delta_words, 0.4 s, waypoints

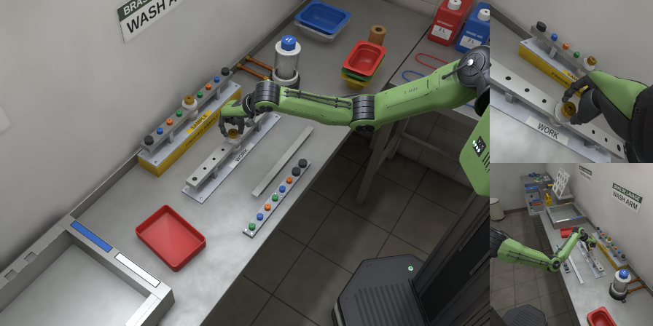R -22 1087 979, 0 100 0, -83 0 56, 8, tips -2 30 124, 33 62 126, 6 45 69, -10 42 61. Base. Camera 1183, 1 79 62, 100 -1 0

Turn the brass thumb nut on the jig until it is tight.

R right 0 close 8t514511499i492487496m500500499r500500500 B500500500
